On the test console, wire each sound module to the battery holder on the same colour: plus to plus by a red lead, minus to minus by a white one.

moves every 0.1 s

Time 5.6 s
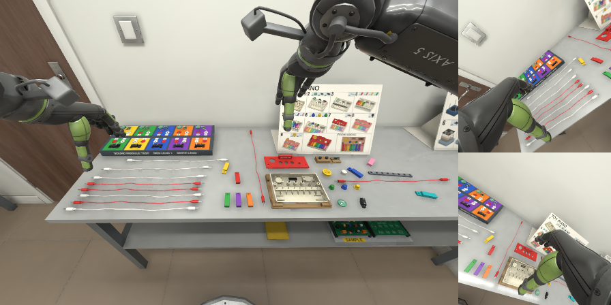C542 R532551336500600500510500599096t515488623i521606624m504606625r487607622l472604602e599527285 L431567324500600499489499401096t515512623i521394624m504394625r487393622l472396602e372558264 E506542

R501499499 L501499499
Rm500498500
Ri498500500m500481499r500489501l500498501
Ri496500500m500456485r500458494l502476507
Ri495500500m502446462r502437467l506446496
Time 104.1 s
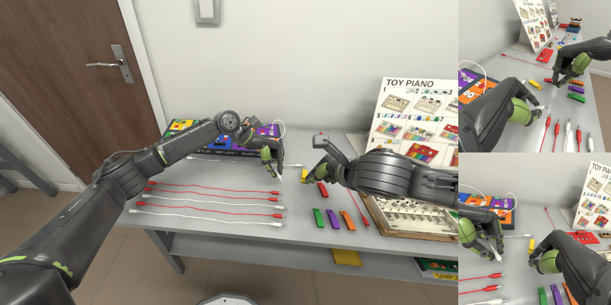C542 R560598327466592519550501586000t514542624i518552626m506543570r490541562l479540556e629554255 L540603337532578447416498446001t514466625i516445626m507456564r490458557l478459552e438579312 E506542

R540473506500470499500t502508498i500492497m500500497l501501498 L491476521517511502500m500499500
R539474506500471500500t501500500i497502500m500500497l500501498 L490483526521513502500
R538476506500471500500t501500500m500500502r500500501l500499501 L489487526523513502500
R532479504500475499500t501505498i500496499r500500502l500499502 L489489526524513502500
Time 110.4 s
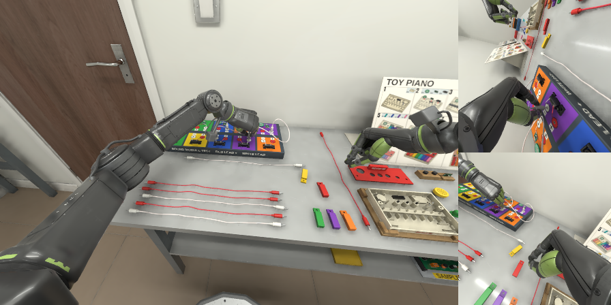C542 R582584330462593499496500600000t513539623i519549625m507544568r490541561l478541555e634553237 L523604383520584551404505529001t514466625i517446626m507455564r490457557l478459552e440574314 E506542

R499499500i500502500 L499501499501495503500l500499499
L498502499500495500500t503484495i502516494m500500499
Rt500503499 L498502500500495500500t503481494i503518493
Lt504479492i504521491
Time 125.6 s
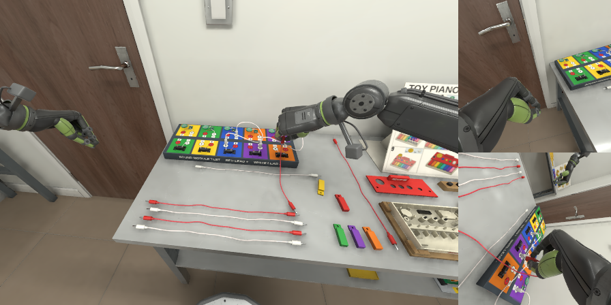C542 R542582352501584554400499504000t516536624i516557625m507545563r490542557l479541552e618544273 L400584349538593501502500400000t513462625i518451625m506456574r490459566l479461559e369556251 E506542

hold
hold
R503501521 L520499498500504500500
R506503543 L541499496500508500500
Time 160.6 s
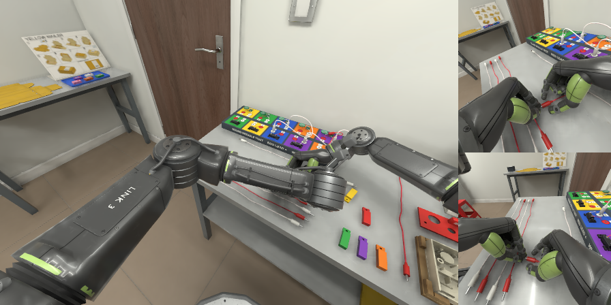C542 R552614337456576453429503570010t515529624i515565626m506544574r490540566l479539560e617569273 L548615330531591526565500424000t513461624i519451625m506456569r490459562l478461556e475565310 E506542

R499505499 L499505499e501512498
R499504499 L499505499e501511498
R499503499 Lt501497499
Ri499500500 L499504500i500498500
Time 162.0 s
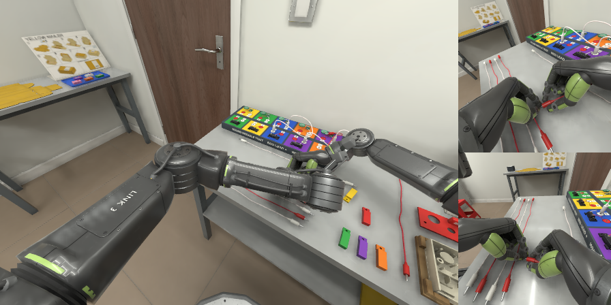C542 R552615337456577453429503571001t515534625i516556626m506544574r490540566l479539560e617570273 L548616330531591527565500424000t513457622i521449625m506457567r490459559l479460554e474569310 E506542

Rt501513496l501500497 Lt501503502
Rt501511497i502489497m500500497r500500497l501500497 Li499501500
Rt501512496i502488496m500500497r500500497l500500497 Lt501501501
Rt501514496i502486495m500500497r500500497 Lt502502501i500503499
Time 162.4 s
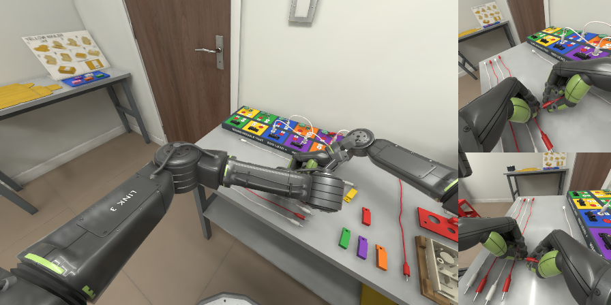C542 R552615337456577453429503571000t515535624i516556626m506544570r490540562l479539556e617570273 L548616330531591527565500424000t513458623i517446626m506456574r490460566l479461560e474569310 E506542

Rt501515495i502485494m500500497r500500497l500500498 Lt502496499i501509497m500500498r500500498l500499498
R499499499t501517494i503483493m500500497r500500497l500501498 L496491495t503491496i502514494m500500497r500500497l500500497
R499497499m500500497l500501498 L489478490500501500500t503487495i502517493m500500497r500500497l501500497
R499485499m500500497r500501498l500501498 L477472492500505500500t502493497i501510496m500500497r500500497l501499497
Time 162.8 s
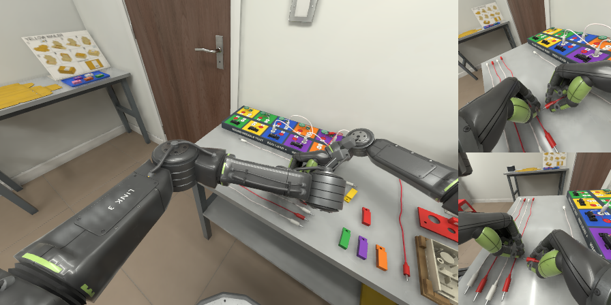C542 R552615336456576453429503570000t515535624i516555626m506544566r491540558l479540553e617569273 L546612328531591526564500423000t513458623i519449625m506456572r490460563l479461557e472567311 E506542

R499469499t502513496i503486495m500500497 L465475498500511500500t502500500i499502499m500500497r500500497l501499497e459485513
R499459500500502500500t502508498i502491497l500501499 L456479504500515500500m500500497r500500497e444484513
R500456502500504500500i501492497m500501499r499501499e505479497 L452482507500517500500t502499499i500502499m500500497r500499498l500499498e434485509
R504456503499509502500r499502500 L452485508499518501500l499499499
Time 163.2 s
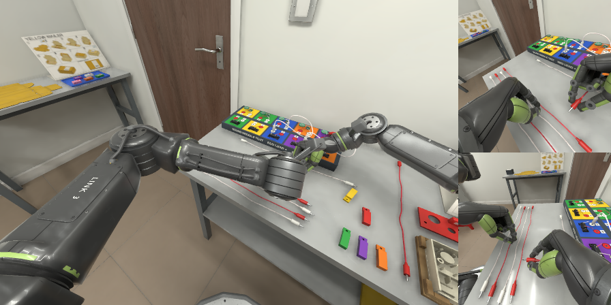C542 R552600337455576454431503572000t514535624i517556626m506544564r490541557l478541551e619563272 L529603330535591520548501412000t514459623i518448625m506456568r490460560l479460554e450561316 E506542

R507456505499514503500 L453485508499518501500m500500499r500499500
R510458506500517504500m500500501l500500501 L453485508500518501500m500500501l500500501
R510459507500519504500 L453485508500518500500e429490482
R509461507499519504500 L453486508500518500500e432491475
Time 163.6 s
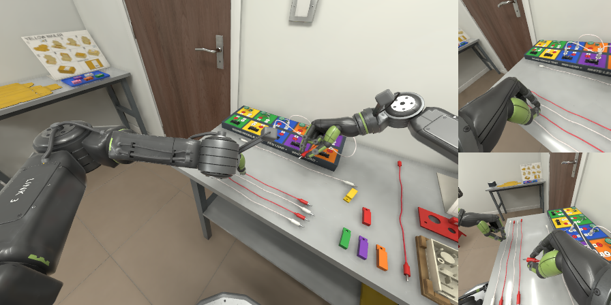C542 R556582340441573466450501587001t514535624i516556626m506545564r490542557l478541552e624557266 L510597333538592510523501403000t514460623i518449625m506456568r490459560l478459554e420557311 E506542

R508461507499519504500 L453485509500518500500t501502501i500499501m500500507r500501506l501502505e436494469
R508462507500519504500e505491492 L453485509500518500500e440495463
R509462506500519504500e507488484 L453485509500518500500t501501501l500501504
R510460506500519504500e505484487 L453485509500518500500t500499501i499501500m500500501
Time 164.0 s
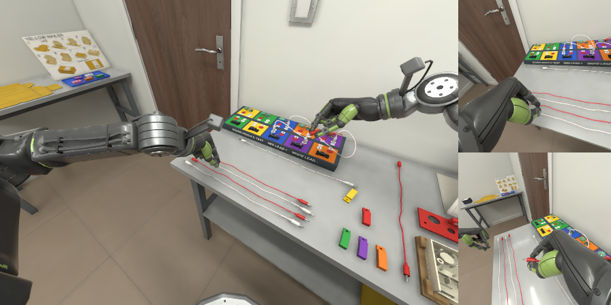C542 R559566344430569483476500597001t514535624i516556626m506545564r490542558l478541552e627552259 L490592338539592499497501400000t514461624i518447626m506456574r490460566l479461559e394555296 E506542

R510455507500519504500e503481489 L453484509500518500500t500498500
R510454508499519504500 L453485509500519501500t500497500
R510452508500518503500 L455485509500519501500t501497498i501506498
R511452509500516502500 L468489506500513500500t502491497i502512496m500500497r500500498l500499498
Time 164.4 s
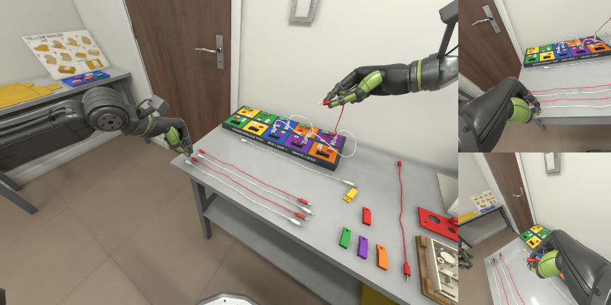C542 R564546348424565503503499600001t514535624i516556626m506545564r490542558l478541552e628544256 L470586342536593489470500405000t514460624i517448626m506456574r490460566l479461560e381554282 E506542

R511453509500513502500 L486494502501506500500t502487495i502516494r500500497l501500497
R511454508500511501500e492478506 Lt501496499i500505498m500500497r500500497l501499497
R512455508500510500500e491477505 Lt501497499i500502499m500500497r500500497l501499497
R511455507500509500500e489477508 Lt501497499i501500500m500500497r500500497
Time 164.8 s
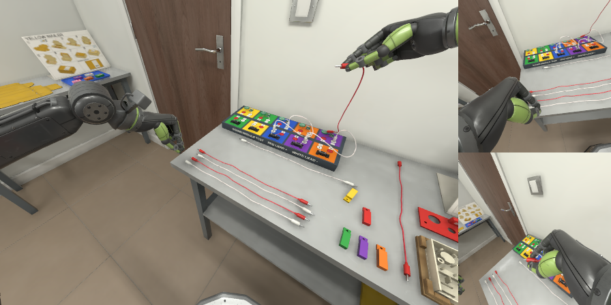C542 R569527353425564516521500598001t514535624i516556626m506545564r490542558l478541552e624535258 L466584343535593488465501406000t514461624i517451625m506456570r490460562l479460556e380554280 E506542

R510455507500508500500e487477510 Lr500499499l500500499
R510455508500508500500e485477509 Lm500500501
R510455508500508500500e482475510 Lm500500501l500500501
R510456507500508500500
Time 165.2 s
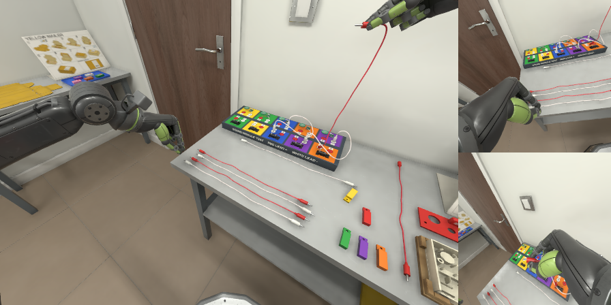C542 R573508357427564524532500595001t514535624i516556626m506545564r490542558l478541552e618525263 L467585343535593488465501406000t514461624i518451625m506456570r490459561l479460555e380554280 E506542

R510455507501508500500 Lr500500501
R509455507501508500500
R507456506500507500500t502510497i502490497
R497466500t502511496i502489496m500500499r500500499l501500499 Lt501497499
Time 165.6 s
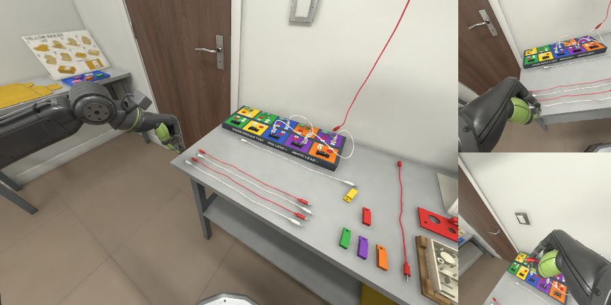C542 R578489361430564532542500591000t514535624i516556626m506545564r490542558l478541552e607513268 L467585342535593488465501406000t514461624i518451625m506456570r490459562l479460556e380554280 E506542

R484480493500500500500t502513496i502487495
R477492488501497500500r500501498l500501499
R476500487501496500500t502508498i501492497m500500499r500501499e506500493 Lt501496499
R476502487500495500500e506501493 Lr499500499
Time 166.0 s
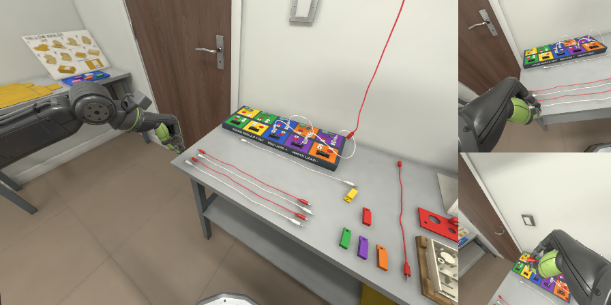C542 R569485357430564531540500592000t514535624i516555625m506545563r490543556l478542551e605510267 L467585342535593488465501406000t514462624i518451625m506456570r490459562l479460556e380554280 E506542

R476502486500495500500m500500501r500500501l501499501
R475502486500495500500
R475503486500495500500
R475502486500494500500
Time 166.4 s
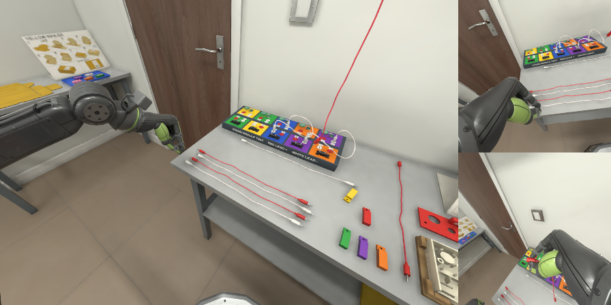C542 R558487351428564525533500594001t514535624i516555625m506545564r490543557l479541552e607511266 L467585343535593488465501406000t514461624i518451625m506456570r490459561l479460556e380554280 E506542

R475502486500494500500
R482501490 Lt500497499
L500499499
hold
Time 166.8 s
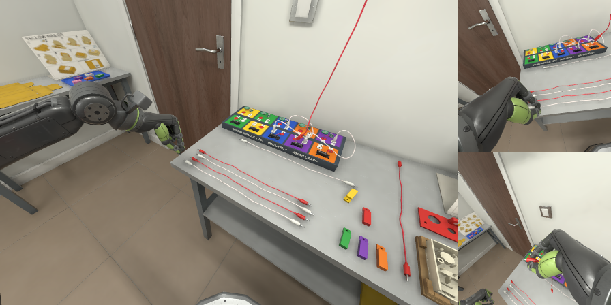C542 R551488347426564522528500596001t514535624i516556625m506545564r490543557l479541552e607511266 L467585343535593488465501406000t514462624i518451625m506456570r490459561l479460556e380554280 E506542

hold
hold
Lm500500499l500500499
R500499498
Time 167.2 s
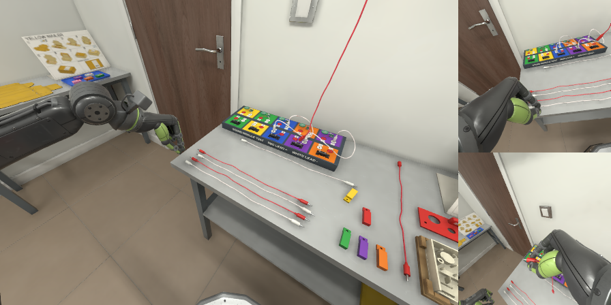C542 R551487348426564522528500596001t514535624i516556625m506545564r490543557l479541552e607511266 L467585343535593488465501406000t513462624i518451625m506456569r490459561l479460556e380554280 E506542

R501498497 L501499498
hold
hold
hold
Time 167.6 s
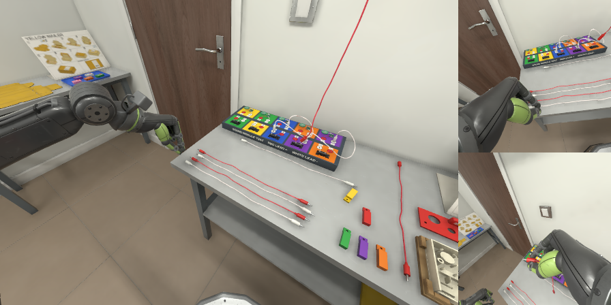C542 R551487347426564522528500596001t514535624i516556625m506545564r490543557l479541552e607511266 L467585342535593488465501406000t513462624i518451625m506456569r490459561l478460555e380554280 E506542

hold
hold
B503505493
Li501499500 B510514481
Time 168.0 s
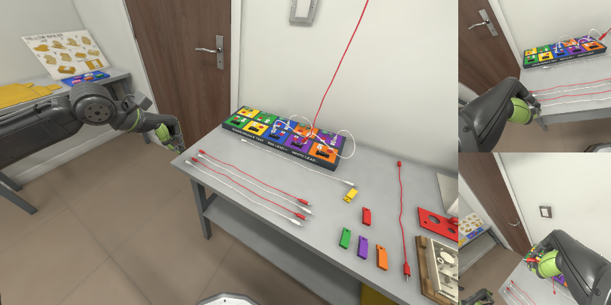C542 R551487347426564522528500596001t514535624i516556625m506545564r490543557l479541552e607511266 L467585342535593488465501406000t513462624i518451625m506456569r490459561l478460555e379555280 E506542

B518525465
B525535452
B531543441
B535548434
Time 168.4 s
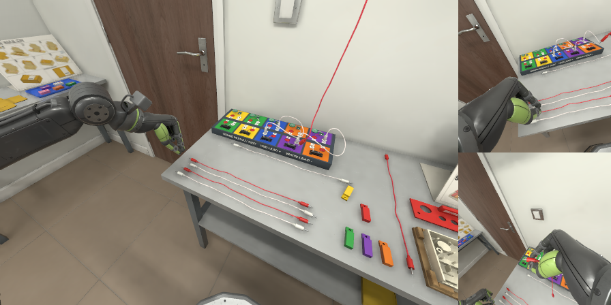C542 R551487347426564522528500596001t514535624i516555625m506545564r490543557l479541552e607511266 L466585343535593488465501406000t514462624i519451625m506456569r490459561l478460555e379555280 E506542

B538550429
B539551427
B537550429
B534546435
